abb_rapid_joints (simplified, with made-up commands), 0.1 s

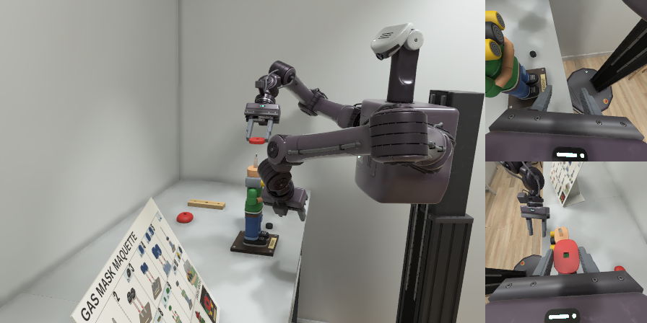R joints 108 67 -76 119 -66 32 -93, 447 -116 327, 19 66 -72, 96 -28 0, 49. L joints 113 55 -120 119 -45 42 -135, 358 77 142, -34 -61 -72, -87 49 0, 55. Torso joints 647. Base. Camera 548 1139 536, -4 -97 -22, -100 4 3
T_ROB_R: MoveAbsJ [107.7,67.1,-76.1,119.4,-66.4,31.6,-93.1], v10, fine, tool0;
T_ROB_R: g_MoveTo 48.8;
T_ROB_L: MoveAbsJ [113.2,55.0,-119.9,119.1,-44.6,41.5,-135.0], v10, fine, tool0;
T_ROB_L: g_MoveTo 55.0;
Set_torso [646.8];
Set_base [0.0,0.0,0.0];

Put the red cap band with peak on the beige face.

T_ROB_R: MoveAbsJ [107.3,64.7,-75.3,120.0,-65.3,31.3,-91.5], v200, fine, tool0;
T_ROB_R: g_MoveTo 39.4;
Set_base [0.1,0.1,0.0];
